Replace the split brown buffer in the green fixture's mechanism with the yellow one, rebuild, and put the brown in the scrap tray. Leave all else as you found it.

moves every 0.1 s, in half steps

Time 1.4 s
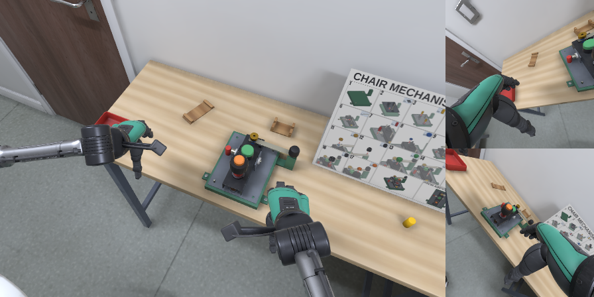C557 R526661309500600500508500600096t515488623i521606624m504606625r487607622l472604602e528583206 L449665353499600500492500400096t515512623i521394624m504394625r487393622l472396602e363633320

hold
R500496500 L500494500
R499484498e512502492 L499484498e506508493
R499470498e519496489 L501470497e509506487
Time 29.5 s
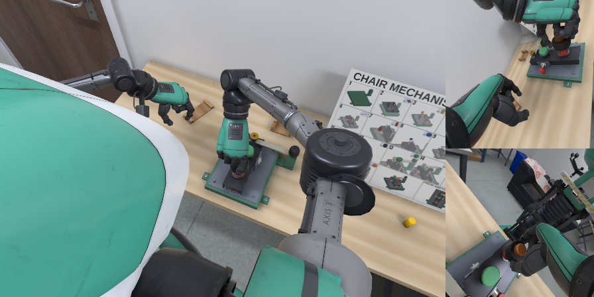C557 R510679354500600500493500400029t515516624i515574626m506545562r490543556l478542551e542606310 L467675388500600500407500464021t515479624i515428625m506456575r490460566l479461560e370617342

R496496502500498500500i500501500
R496496502502506499500t500498500i500501500
R498498501502522499500t499498500i500501500
R500498500500542500500t499496500i500503500
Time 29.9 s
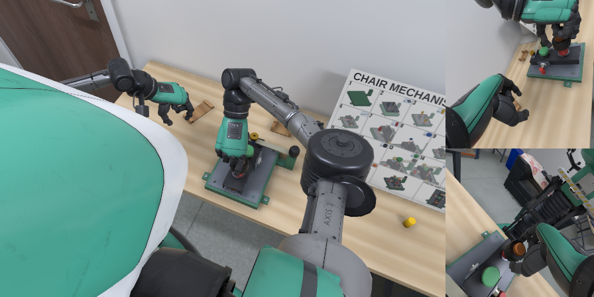C557 R509679355501600500484500401033t515514624i515577626m506545562r490543556l478542551e543606310 L467675388500600500407500464021t515479624i515428625m506456575r490460566l479461560e370617342

R503500501500568500500t500493500i500509500m500499505r500499502l500499501
R503502503501592502500t500495500i500510499m500499506r500498506l501498505e556512464
R503502503501606502500t501498500i500506499m500500506r500500505l500499504
R503498503499610503500i500501500m500500506r500499503l500499503
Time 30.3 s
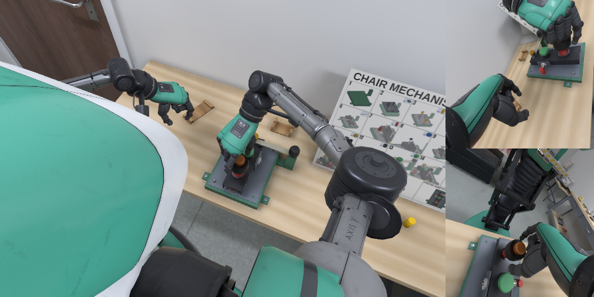C557 R509679355501600500426501432042t515509624i515587625m506545569r490541561l478540555e553609303 L467675388500600500407500464021t515479624i515428625m506456575r490460566l479461560e370617341

R503500501499610503500i500498500m500500505r500500502l500500502e580510429
R502500499501610502500m500499504r500500502
R502498499501610502500i500499500r500500502l501500502
R502498499501610502500r500500502e564488421
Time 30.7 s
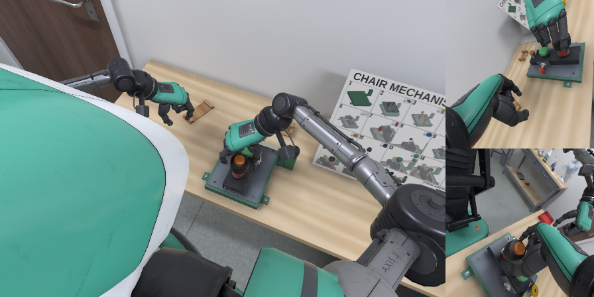C557 R510679356501600500400501505040t515509624i515585625m506544573r490541564l479540558e568610288 L467675388500600500407500464021t515479624i515428625m506456575r490460566l479461560e370617342

R502500499501604502500m500500501r500500502l500500502
R501498497501594502500r500500502
R498500496501586502500l500500501e526494456
R497500497501582502500r500499501e511528456
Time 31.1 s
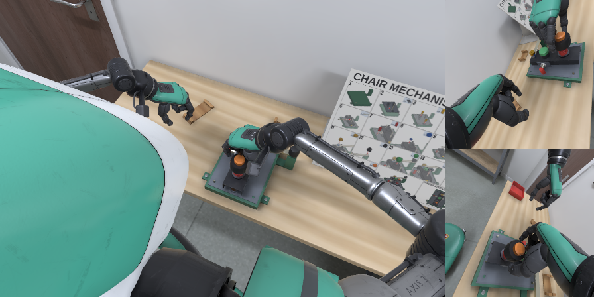C557 R510679355500600499425501566041t515509624i515585625m506544574r490541566l478540559e576607277 L467675388500600500407500464021t515479624i515428625m506456575r490460566l479461560e370617342

R497500497501582502500e496562451
R501500497502590499500e482582453
R504500498501600497500
R502498499502608499500
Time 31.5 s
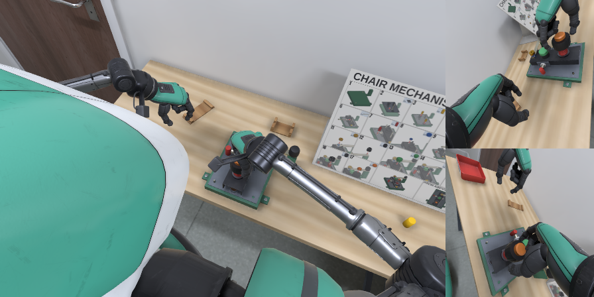C557 R510679355500600499482501598041t515509624i515585625m506544574r490540566l478539559e573621269 L467675387500600500407500464021t515479624i515428625m506456575r490460566l479461560e370618342

R500498500502612499500
R499500498499612498500
R501500497499612498500
R500500496499598498500t500505500i500495500
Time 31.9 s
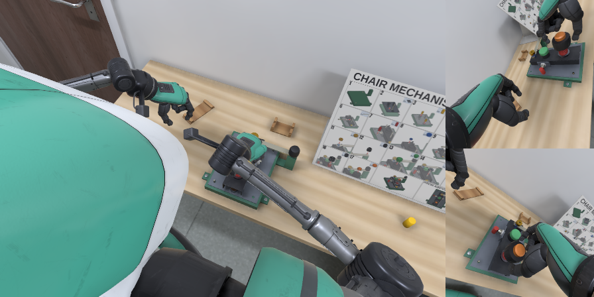C557 R510679355499600501558500582040t515509624i515585625m506544574r490540566l478539559e561634273 L467675388500600500407500464021t515479624i515428625m506456575r490460566l479461560e370617342

R500500496498576496500e436530539
R500500496498550496500i500495500
R499500498499528498500t500503500i500495500
R499500498497510499500t500503500i500495500
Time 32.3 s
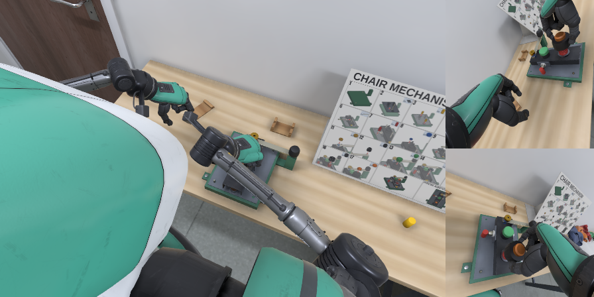C557 R510679354499600501581500559032t515514624i515578625m506544574r490540566l478539559e551639279 L467675388500600500407500464021t515479624i515428625m506456575r490460566l479461560e370617342

R500500500497500499500t500504500i500495500
R500500500499484498500t500499500i500495500
R500500500500464500500t500502500i500498500
R501500502500438500500t500509499i501492499m500500498r500500498l501500499
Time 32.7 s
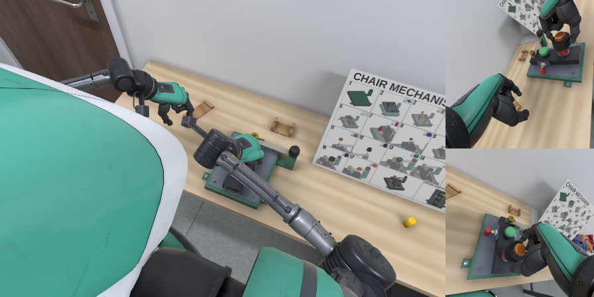C557 R510679354500600500569500572031t515514624i515575625m506544574r490540566l478539559e554638277 L467675388500600500407500464021t515479624i515428625m506456575r490460566l479461560e370617342

R499498503500412500500t501517497i502486497m500500497r500500497l501500497e571458462
R499498503502396499500t500518497i502484496m500500497r500500497
R499496503503390501500t501519497i502483496m500500497r500500497l501500497
R497496503501390502500m500500497r500500497
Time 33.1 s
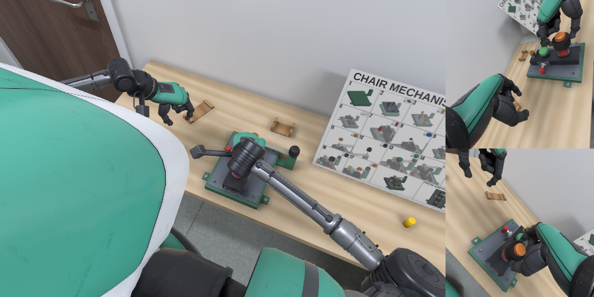C557 R510680355501600499503500600027t515517624i515574625m506544570r490540562l479540556e568628270 L467675388500600500407500464021t515479624i515428625m506456575r490460566l479461560e370617341

R496496502501392502500m500500497r500500497l500500498e548436490
R496496502501398502500m500500497r500500497l500500498e540428511
R496496502501406502500e530418533
R498496501501412502500m500500497r500501497l500501498e517418547
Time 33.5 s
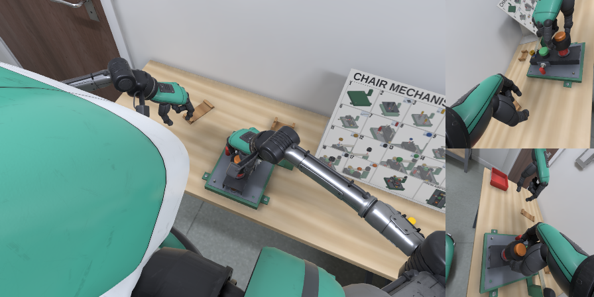C557 R510680355501600500436501577027t515517624i515573625m506544567r490540559l479540553e576614272 L467675388500600500407500464021t515479624i515428625m506456575r490460566l479461560e370617341

R501496502501416502500
R501496502501420502500m500500497l500501498
R501496502501416502500
R500496500498406501500t499517497i502483497m500501498r500501499l500501499e463510556
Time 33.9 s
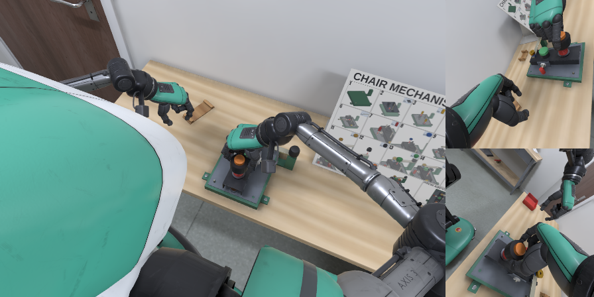C557 R510679355501600501404501527026t516518624i515574625m506544564r490541557l478541551e574609280 L467675388500600500407500464021t515479624i515428625m506456575r490460566l479461560e370617341

R498496501498396501500
R498496501500390500500
R497498499500388500500i503481496r499502499e428498580
R497498499499388498500
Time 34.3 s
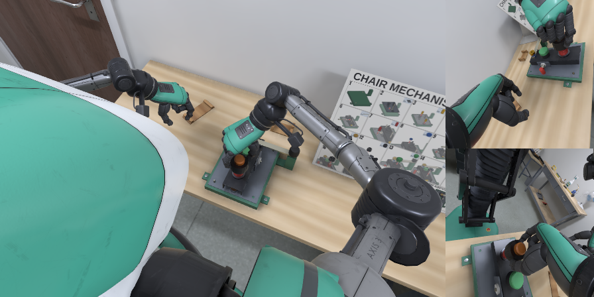C557 R510679355500600501413500451027t516518624i515575625m506545563r490542556l478542551e562610295 L467675388500600500407500464021t515479624i515428625m506456575r490460566l479461560e370617342

R499496498499388498500
R498496496499390498500
R498496496498394496500e429480551
R498496496498410496500
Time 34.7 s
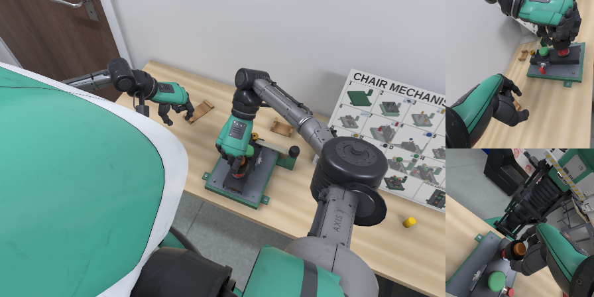C557 R509679355499600501471500404027t515518624i515575625m506545563r490543556l478542551e547608307 L467675388500600500407500464021t515479624i515428625m506456575r490460566l479461560e370617342

R499496498498434496500
R499496498499464498500
hold
hold
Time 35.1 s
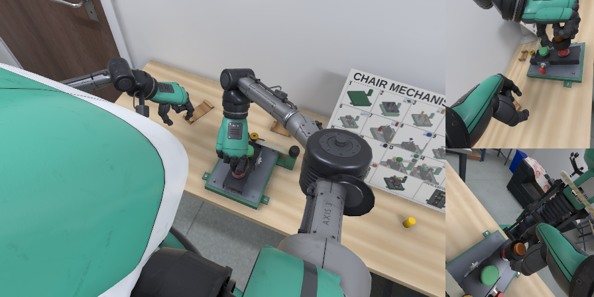C557 R509679355500600500493500400027t515518624i515574625m506545563r490543556l478542551e542606310 L467675388500600500407500464021t515479624i515428625m506456575r490460566l479461560e370617342

hold
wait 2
R499494498
hold
hold
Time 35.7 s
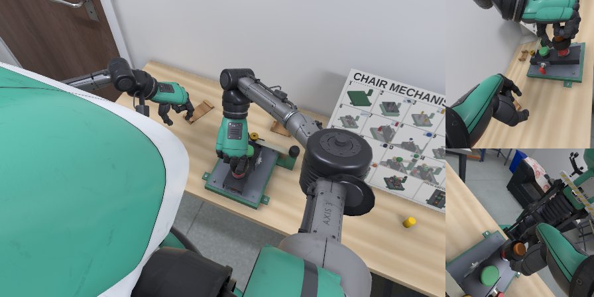C557 R509679355500600500493500400027t515517624i515574625m506545563r490543556l478542551e542606310 L467675388500600500407500464021t515479624i515428625m506456575r490460566l479461560e370617342

R500494500500496500500t500512498i501487498
Rt500503500i500496500
R500496500500500500500t500499500i500501500
R500496500502510499500t500499500
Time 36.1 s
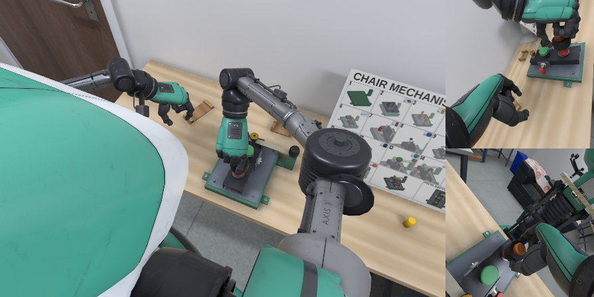C557 R509679355500600500493500400030t515516625i515576626m506545563r490543556l478542551e542606310 L467675388500600500407500464021t515479624i515428625m506456575r490460566l479461560e370617342

R500498500500528500500t500498500i501501500
R502498499500548500500t500498500i500501500
R503500501500576500500t500494500i500506500m500499502r500499502l500499501e543508474
R503502501500598500500t500493500i499509500m500499506r500498504l500499504
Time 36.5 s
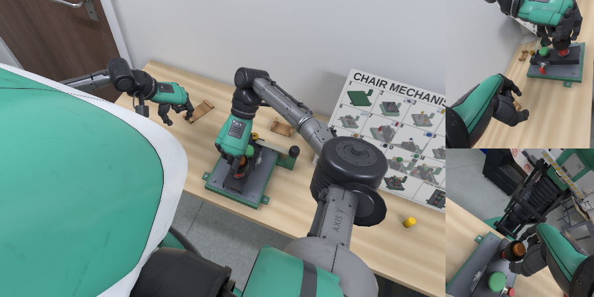C557 R509678355501600500453501412036t515512625i515581626m506544564r490542557l478541552e547608307 L467675388500600500407500464021t515479624i515428625m506456575r490460566l479461560e370617342

R503500503499608503500t500495500i500507500m500499508r501497505l500499503
R503500501501610502500t500498500i500502500m500499507r500499506l501499505e579510436
R503500501501610502500m500500505
R502500499501610502500m500500503r500500504l500500503
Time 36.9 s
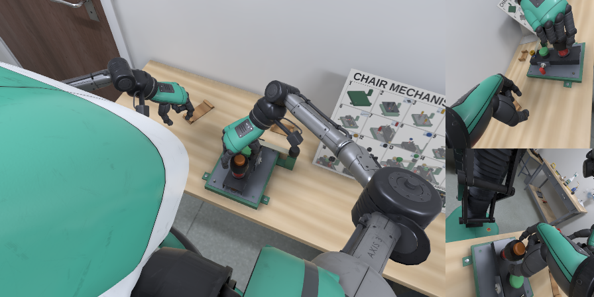C557 R510679355501600500404501472041t515508625i515585626m506543572r490541563l478540557e562610295 L467675388500600500407500464021t515479624i515428625m506456575r490460566l479461560e370617341

R502500499501610502500t500501500m500501502l500500502e568496422
R502498499501608502500r500500502
R500498500501600502500
R499500498501590502500l501500501
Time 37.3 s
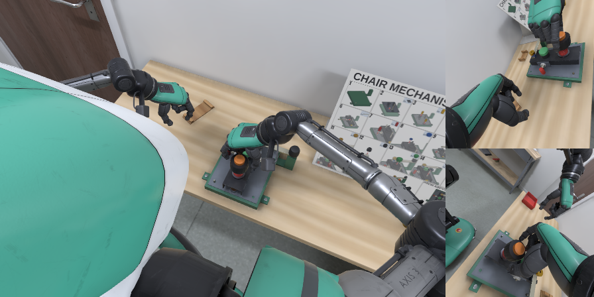C557 R510679356501600499411501545041t515509625i515585626m506544574r490540566l478540559e574608280 L467675388500600500407500464021t515479624i515428625m506456575r490460566l479461560e370617341

R498500496501586502500e523502457
R497500497503584501500l500499501e509538452
R497500497503584501500e491572449
R501500497500592500500e477582458
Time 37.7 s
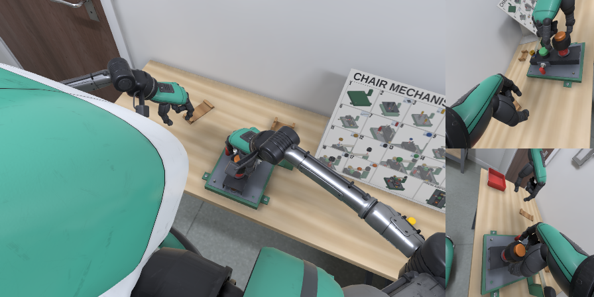C557 R510679355500600499452501588041t515509625i515585626m506544574r490540566l478539560e576614271 L467675388500600500407500464021t515479624i515428625m506456575r490460566l479461560e370617342

R504500498500604500500
R502500499502610499500
R500498500501612497500l501500500
R499500498499612498500
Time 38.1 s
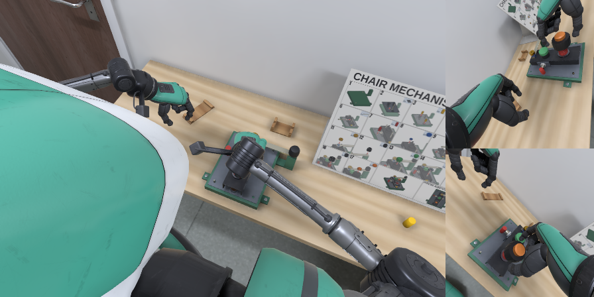C557 R510679355499600500528500596041t515509625i515585626m506544574r490540566l479539560e567629270 L467675388500600500407500464021t515479624i515428625m506456575r490460566l479461560e370617342

R501500497499610498500e423554547
R500500496499592498500t500504500i500497500
R498500496498568496500
R498500496498542496500i500497500
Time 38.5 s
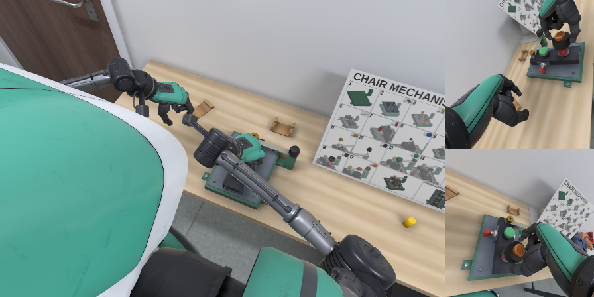C557 R510678355499600501577500563036t515512625i515582626m506544574r490540566l479539560e554638278 L467675388500600500407500464021t515479624i515428625m506456575r490460566l479461560e370617342

R498500496497522499500t500503500i500496500
R501500497497506499500t500503500
R502500499499496498500t500503500i500495500
R500500500499478498500t500504500i500495500
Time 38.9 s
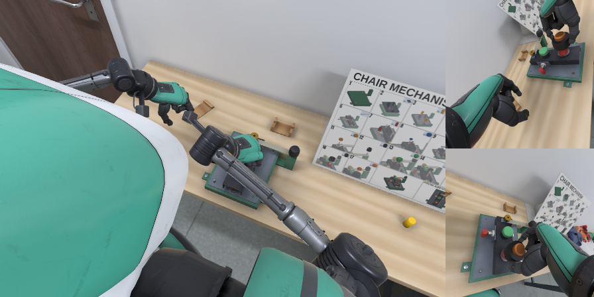C557 R510678354500600500579500561032t515514625i515577626m506544574r490540566l479539560e551639279 L467675388500600500407500464021t515479624i515428625m506456575r490460566l479461560e370617342

R499500503500458500500t500499500i500494500
R499500503500430500500t500501499i500497499e560468471
R501500502500406500500t500508499i501491498m500500499r500500499l500500499
R501498502500394500500t501515498i502485497m500500497r500500497l500500497
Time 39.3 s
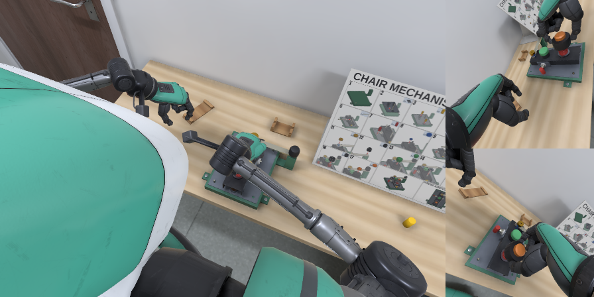C557 R510679355501600499536500593029t516515624i515574625m506544573r490540565l479539559e562633274 L467675388500600500407500464021t515479624i515428625m506456575r490460566l479461560e370617342

R498498501501390502500t501518497i502483496l501500497e568440461
R498498501501390502500t500517497m500500497r500500497
R498498501501392502500t500518497i502482496m500500497r500500497l501501497
R496496502502400504500t500517497m500500497e535430515
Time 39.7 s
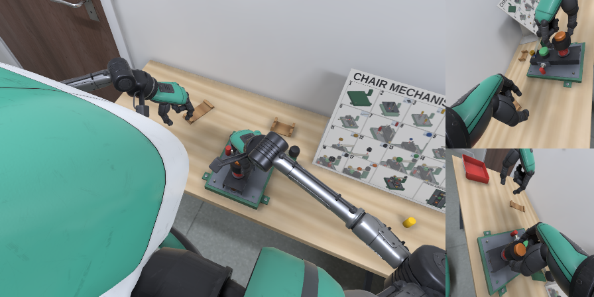C557 R510679355501600499460501591027t515517624i515574625m506544569r490540561l479540555e573621269 L467675388500600500407500464021t515479624i515428625m506456575r490460566l479461560e370617342

R498496501502408504500m500500497r500500497l500500498e527416536
R499496503501414502500m500500497r500501497l500500498e514422546
R501496502500418500500
R501496502501420502500m500500497r500501497l500501498
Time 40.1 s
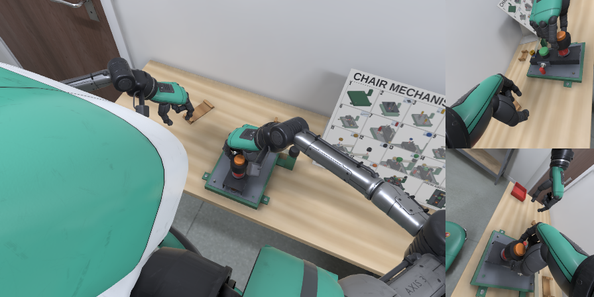C557 R510679355502600500414501552027t516517624i516574625m506544566r490541558l479540553e576607277 L467675388500600500407500464021t515479624i515428625m506456575r490460566l479461560e370617342

R501496502501414502500
R500498500501402502500
R498498501498392501500m500501498r499501499l500501499e446506574
R498496501498388501500
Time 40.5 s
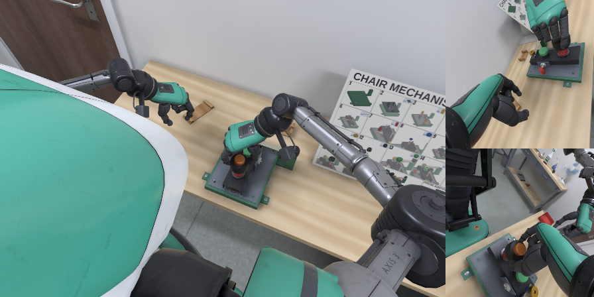C557 R510679355501600501401501483027t516517624i515574625m506545563r490542557l478541551e568610288 L467675387500600500407500464021t515479624i515428625m506456575r490460566l479461560e370617342

R500496500500388500500
R499496498500388500500e422490576
R499496498499388498500
R499496498499388498500
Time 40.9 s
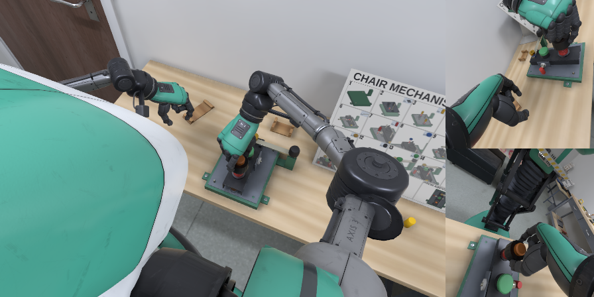C557 R509679355499600501443501418028t516517624i515575625m506545562r490542556l478541551e553609303 L467675388500600500407500464021t515479624i515428625m506456575r490460566l479461560e370617342

R499496498499398498500
R499496498499418498500e449482533
R499496498498442496500
hold
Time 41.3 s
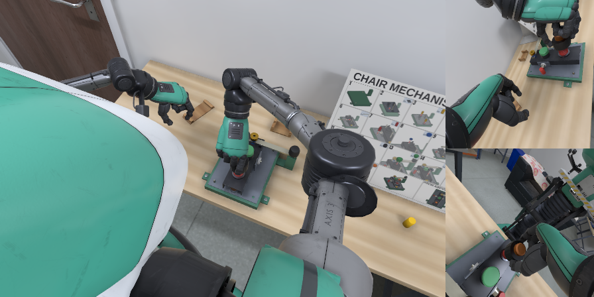C557 R509679355500600500492500400028t516517624i515574625m506545562r490542556l478541551e543606310 L467675388500600500407500464021t515479624i515428625m506456575r490460566l479461560e370617342

R497496499499492498500
hold
hold
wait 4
R497496499500496500500t500509499i501490499
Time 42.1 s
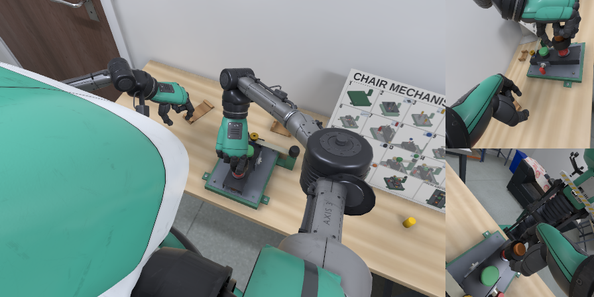C557 R509678355500600500493500400028t516517624i516574625m506545562r490542556l478541551e542606310 L467675388500600500407500464021t515479624i515428625m506456575r490460566l479461560e370617342

Rt500501500i500499500
R497496499500500500500t500499500i500501500
R498496501500510500500t499499500i500501500
R500498500500528500500t499499500i500502500
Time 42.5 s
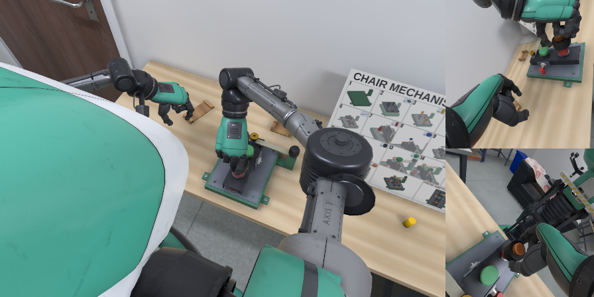C557 R509678355500600500491500400031t517515624i516577626m506545562r490542556l478541551e542606310 L467675388500600500407500464021t515479624i515428625m506456575r490460566l479461560e370617342

R503500501500548500500t499498500i500502500
R503502501500576500500t500493500i500508500m500499504r500499502l500499502
R503502501501598502500t500494500i500507500m500498507r500498506l500499503e564512461
R505500502501608502500t499496500m500499508l501497504
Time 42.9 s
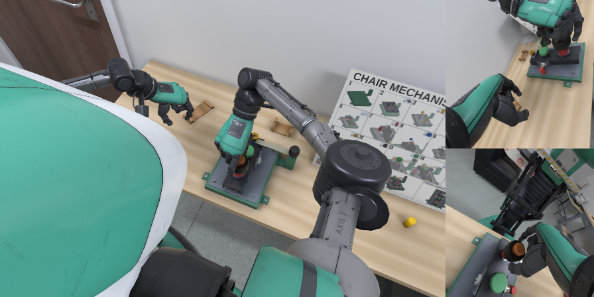C557 R509678355501600500444501417039t516510624i516584626m506544566r490541559l478541553e550608305 L467675388500600500407500464021t515479624i515428625m506456575r490460566l479461560e370617341

R505498502499610503500m500500506l501499505
R503500501499610503500i499500500m500500505r500500502e578508428
R502500499501610502500m500500503r500500502l500501503
R502500499501610502500r500500502l500500502
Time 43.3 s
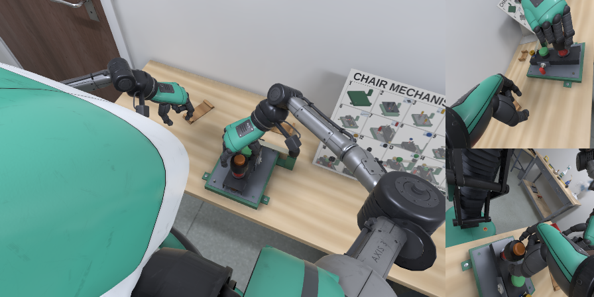C557 R510679355501600500402501481041t515508624i515585626m506543573r490540563l478539558e566610291 L467675388500600500407500464021t515479624i515428625m506456575r490460566l479461560e370617342

R502498499501608502500r500500502
R502498499501600502500r500500502e546480440
R499500498503592501500l501500501
R499500498501586502500e521500458
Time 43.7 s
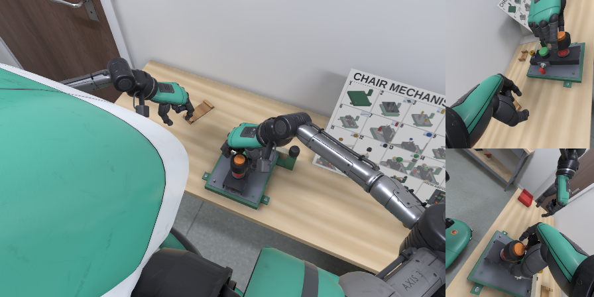C557 R510679355501600499414501552041t515508624i515585626m506543574r490540566l478539559e576607278 L467675388500600500407500464021t515479624i515428625m506456575r490460566l479461560e370617342

R497500497501582502500e508540453
R498500496500584500500e491572451
R501500497502592499500e477584458
R504498498502604499500
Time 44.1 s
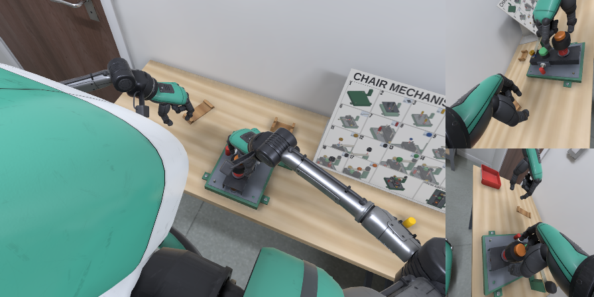C557 R510679355500600499460501592041t515508624i515585626m506543574r490540566l479539560e574619269 L467675388500600500407500464021t515479624i515428625m506456575r490460566l479461560e370617342

R502498499502610499500
R500500500501612497500
R499500498499612498500
R501500497499610498500t500501500i500499500e421554548
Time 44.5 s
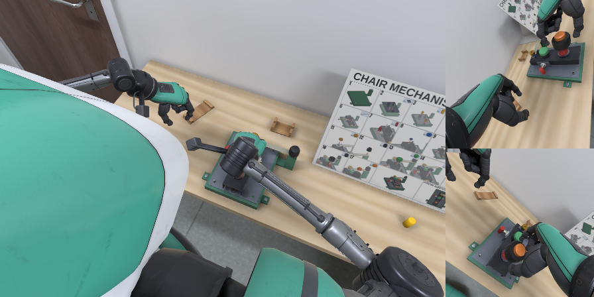C557 R510678355499600500538500593041t515508624i515585626m506543574r490540566l479539560e563632272 L467675388500600500407500464021t515479624i515428625m506456575r490460566l479461560e370617342

R501500497499592498500t500505500i500496500
R498498496498568496500
R500500496497542497500t500504500i500496500
R498500496497520499500t500504500i500495500
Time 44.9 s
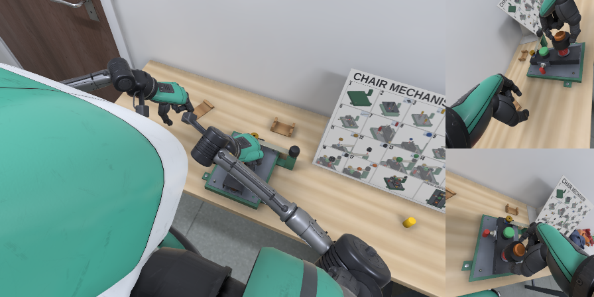C557 R510678354500600500579500562034t515513624i515581626m506543574r490540566l479539560e551639278 L467675388500600500407500464021t515479624i515428625m506456575r490460566l479461560e370617342

R499500498499506498500i500495500
R500500500499498498500t500503500i500495500
R500500500499480498500t500504500i500499500
R500500500500458500500t501502500i501496500
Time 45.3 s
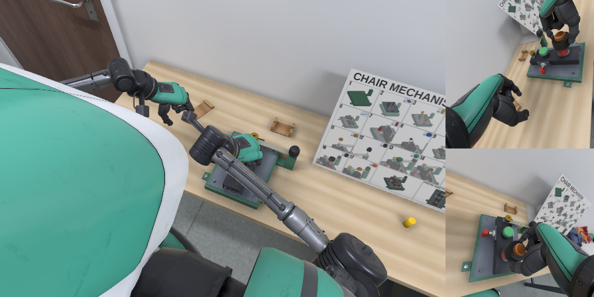C557 R510678354500600500577500564030t515515624i514577626m506543574r490540566l479539560e552638278 L467675388500600500407500464021t515479624i515428625m506456575r490460566l479461560e370617342

R501500502500430500500t500508499i501490498m500500499r500500498l500500498e563466470
R501500502500404500500t500514498i502483497m500500497r500500497
R499500503500392500500t500517497i502482496l501500497
R499498503501390502500t500519497i502482497m500500497r500500497
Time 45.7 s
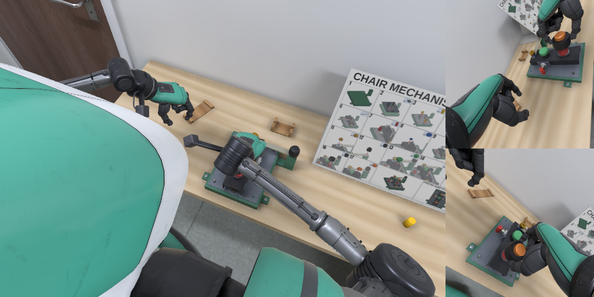C557 R510679355501600499526501596028t515516624i515574625m506543571r490540563l479539558e565630271 L467675388500600500407500464021t515479624i515428625m506456575r490460566l479461560e370617342

R499498503501390502500m500500497r500500497l501501497e558436474
R498498501501392502500m500500497
R498498501501400502500m500500497r500500497l500500498e537428514
R496498502502408504500i503482496m500500497r500501497l500500498e527418536
